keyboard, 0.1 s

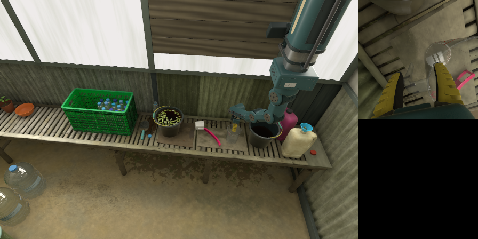R 492 1420 1257, 0 100 -1, -28 -1 -96, 69. Base. Camera 1520, 0 72 69, 100 0 0

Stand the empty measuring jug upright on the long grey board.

> x1
